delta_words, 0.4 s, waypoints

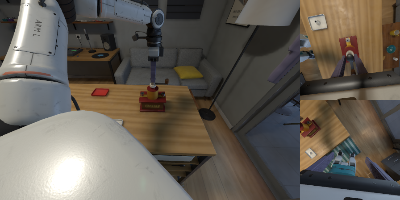R 247 73 92, 0 100 0, 68 0 -73, 128. L 18 284 500, 0 100 1, 5 -1 100, 35. Base. Head 47 42. Camera 508, 0 67 74, 100 0 0

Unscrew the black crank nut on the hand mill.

L down 1 cw 49 B500500500
